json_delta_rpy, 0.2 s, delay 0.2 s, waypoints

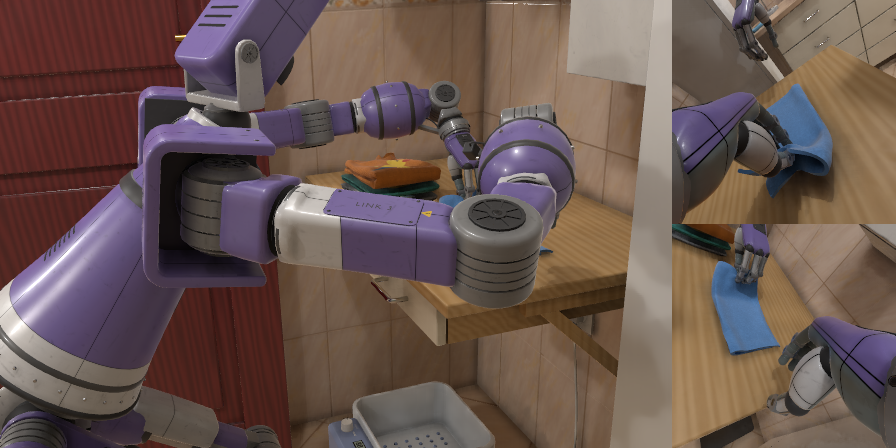R 594 -49 881, 6 7 -100, 68 73 9, 43, tips 15 18 124, 21 76 125, 4 76 125, -13 76 122. L 624 243 838, 1 -10 -99, -9 99 -10, 1, tips 17 -43 122, 21 -60 125, 4 -58 125, -12 -53 122. Base. Camera 19 -978 1268, 25 91 -33, 96 -28 -5

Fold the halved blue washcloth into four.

{"right": {"position": {"x": -2.0, "y": -0.5, "z": -0.1}, "thumb": {"thumb_x": 0.1, "thumb_y": 0.5, "thumb_z": 0.0}, "index": {"index_x": 0.0, "index_y": -0.8, "index_z": 0.0}, "middle": {"middle_x": 0.0, "middle_y": -0.6, "middle_z": 0.0}, "ring": {"ring_x": 0.0, "ring_y": -0.4, "ring_z": 0.0}}, "left": {"position": {"x": 0.5, "y": -5.8, "z": 6.1}, "rotation": {"roll": -0.7, "pitch": 0.1, "yaw": 0.2}, "grip": 0.00, "thumb": {"thumb_x": 0.2, "thumb_y": -14.3, "thumb_z": -6.8}, "index": {"index_x": -0.8, "index_y": 13.3, "index_z": -5.3}, "middle": {"middle_x": 0.6, "middle_y": 6.1, "middle_z": -2.7}, "ring": {"ring_x": 0.0, "ring_y": -0.3, "ring_z": 0.0}}, "base": {"forward": -0.1, "left": -0.1, "turn_left": 0.0}}
